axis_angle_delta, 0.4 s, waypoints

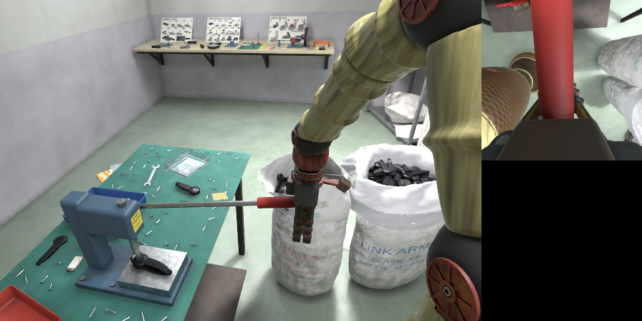R 320 -318 954, 1 0 -100, 34 -94 0, 17. Base. Camera 124 233 1532, 48 -70 -53, -84 -54 -4

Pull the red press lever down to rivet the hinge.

position: 0.1 -0.1 -0.5; rotation: -0.39 -0.92 -0.11 0.3
base: 0.0 0.0 0.0
